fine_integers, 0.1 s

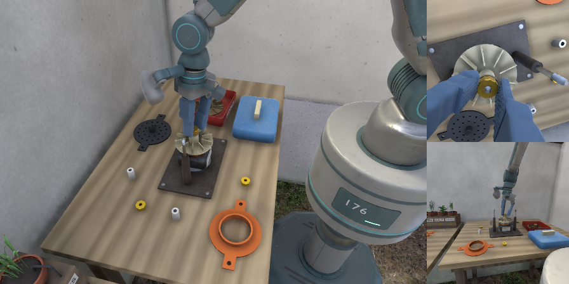R 280 -461 140, 14 -2 -99, 97 -22 14, 26. Base. Camera 711 -124 620, -61 -38 -69, -52 85 0
27968,-46092,13977,23706,18999,1497,2614,0,0,0

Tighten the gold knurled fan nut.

27821,-46640,13939,27463,12648,890,27,-3,-11,-1
